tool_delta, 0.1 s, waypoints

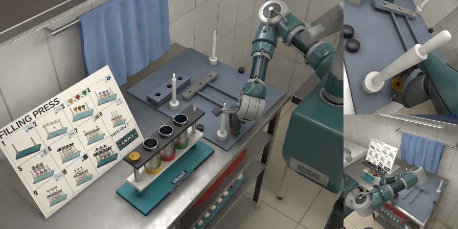R 213 1007 1002, 0 100 1, -4 -1 100, 28, tips 15 23 125, 24 66 126, 6 66 126, -10 40 66, -21 40 59. Base. Camera 1036, -1 68 73, 100 1 0

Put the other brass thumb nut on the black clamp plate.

R500500500501500500501t500498499i500496500m500501499r500501500l499500500 B500500500
